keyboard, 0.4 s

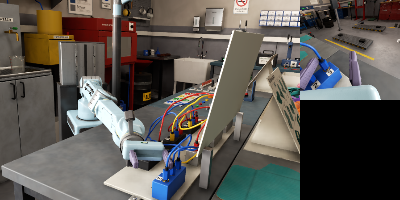R -16 299 581, 19 1 -98, -98 -9 -19, 72. Camera 393, 1 24 97, 100 -4 0

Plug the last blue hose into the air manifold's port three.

> f5 x1
